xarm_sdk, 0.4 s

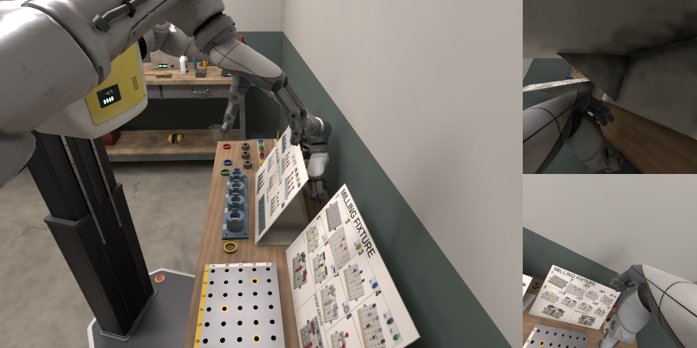R 535 -173 519, 0 0 -100, 100 0 0, 104, tips 9 -10 133, 25 112 135, 7 113 135, -11 113 131. L 653 270 80, 37 3 -93, 22 97 12, 58, tips 13 -14 134, 25 -88 136, 6 -88 135, -11 -89 132. Base. Camera 646 -632 735, -20 81 -55, 97 24 0
right.set_servo_cartesian([535.3, -172.9, 519.4, -179.9, 0.1, 90.0])
right.set_gripper_position(850)
right.move_thumb(8.8, -10.0, 133.1)
right.move_index(24.9, 112.2, 134.9)
right.move_middle(6.5, 112.7, 135.3)
right.move_ring(-11.4, 113.1, 131.3)
left.set_servo_cartesian([653.3, 270.4, 79.9, 172.7, 20.8, 164.5])
left.set_gripper_position(474)
left.move_thumb(12.5, -13.8, 134.1)
left.move_index(25.2, -87.7, 135.6)
left.move_middle(6.4, -87.8, 135.0)
left.move_ring(-11.2, -88.6, 131.7)
base.move(0.0, 0.0, 0.0)

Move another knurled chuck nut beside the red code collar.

right.set_servo_cartesian([535.2, -172.8, 519.4, -180.0, 0.0, 90.0])
left.set_servo_cartesian([668.7, 217.1, 81.2, 173.4, 19.5, 166.6])
left.set_gripper_position(473)
left.move_thumb(12.8, -13.6, 134.1)
left.move_index(25.2, -87.9, 135.7)
left.move_ring(-11.2, -88.3, 131.6)
